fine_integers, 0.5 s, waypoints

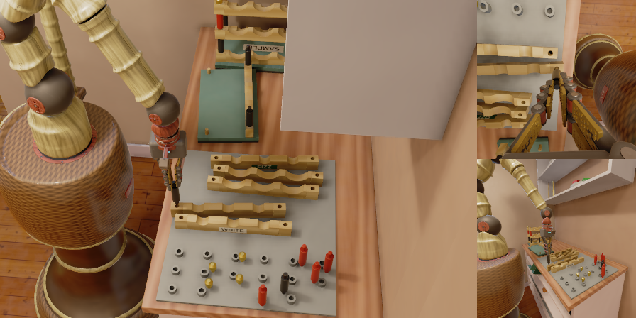R 379 -71 159, 1 0 -100, -98 -21 -1, 9. Base. Camera 780 -1079 1484, -14 64 -76, 98 21 -1
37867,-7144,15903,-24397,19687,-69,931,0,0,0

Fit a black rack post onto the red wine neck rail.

37821,-7535,14553,-24394,19687,-97,49,6,0,1
